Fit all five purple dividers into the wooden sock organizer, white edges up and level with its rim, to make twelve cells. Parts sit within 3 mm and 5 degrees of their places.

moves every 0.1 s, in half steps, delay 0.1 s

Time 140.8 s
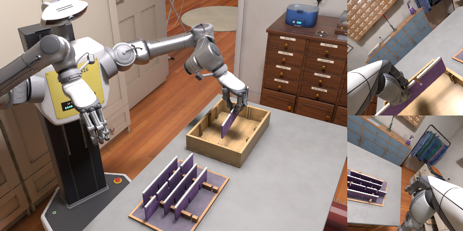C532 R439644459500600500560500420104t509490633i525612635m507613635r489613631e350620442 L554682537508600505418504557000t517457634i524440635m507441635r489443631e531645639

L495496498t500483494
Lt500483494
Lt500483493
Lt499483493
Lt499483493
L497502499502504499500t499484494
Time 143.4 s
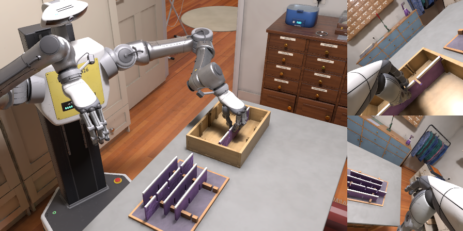C532 R439644459500600500560500420104t509490633i525612635m507613635r489613631e350620442 L555704537506600501422504562000t517457634i526440635m507441634r489443631e530653642

Lt498483494
L497500499t498483494
Lt498483494
Lt498483493
Lt498483493
Lt498483493m499503499
Lt499491497i499506498m500501500r500501500
Lt500499500i500501500m500501500r500501500
L497496502t500501500i500499500m501500500r500499500
Lm500499500
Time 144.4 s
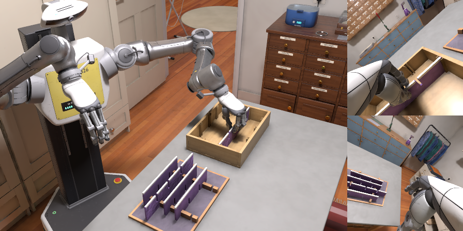C532 R439644459500600500560500420104t509490633i525612635m507613635r489613631e350620442 L555704537506600501422504562002t517458634i526440636m507441635r489443631e530653642

L497488502t500501500i500499500r500498500
L498472501m500498500
L493450495t499504500i500496500m500495500r500496500
L482428485t499505500i499496499r500493500
L464428465500498500500
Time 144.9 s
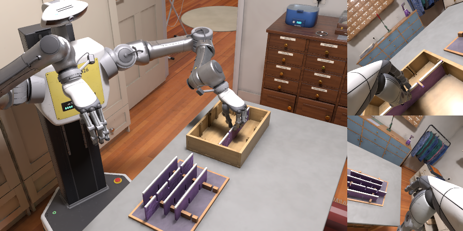C532 R439644459500600500560500420104t509490633i525612635m507613635r489613631e350620442 L553694535506600501422504562010t516462634i526436636m507436635r489438631e530649641

L441454439500496500500i499499500
L426478420500496500500
L422492413497496499500e526544378
L419496412497496499500
L417496413498496501500
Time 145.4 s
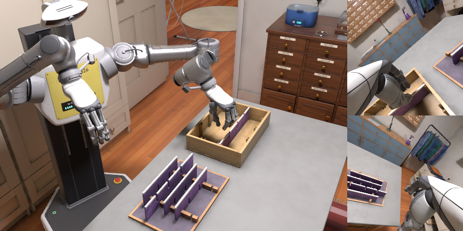C532 R439644459500600500560500420104t509490633i525612635m507613635r489613631e350620442 L537688517506600500420505559014t516464634i525434636m507435635r489434631e537659614

L417498413498496501500
L420498414497496499500e492514374
L420498414497496499500e489474387
L420498414498496501500e486440393
L418498415498496501500e478436395
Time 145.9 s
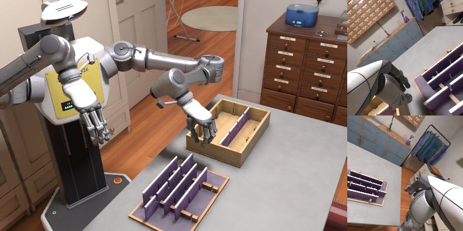C532 R439644459500600500560500420104t509490633i525612635m507613635r489613631e350620442 L513688490506600498417506556014t516464634i525434636m507435635r489434631e534657581

L421498416497496502500e470450393
L425502418496496500500e463456401
L431512426e458480409
L445516443e465502430
L466524468498500501500
